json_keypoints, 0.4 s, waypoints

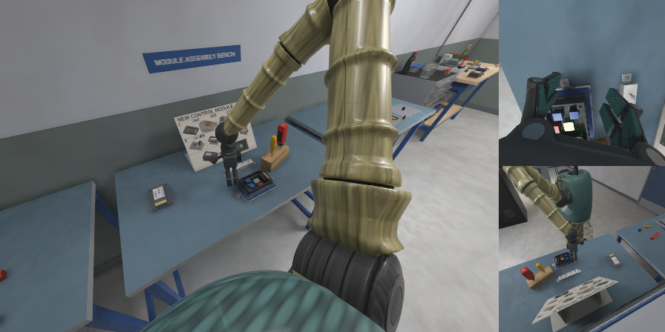R 575 -379 946, 0 -1 -100, 83 -55 0, 78. Base. Head -43 42. Camera 111 -58 1514, 54 -51 -67, -68 -73 0
{"arm": {"points": [575.1, -377.5, 1065.5, 533.6, -351.9, 945.3, 615.7, -406.0, 945.7]}, "base": [0.0, 0.0, 0.000], "head": [-0.751, 0.734]}

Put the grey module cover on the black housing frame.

{"arm": {"points": [647.5, -273.2, 1055.6, 623.1, -230.5, 935.6, 673.1, -315.2, 935.6]}, "base": [0.1, 0.1, 0.001], "head": [-0.749, 0.734]}
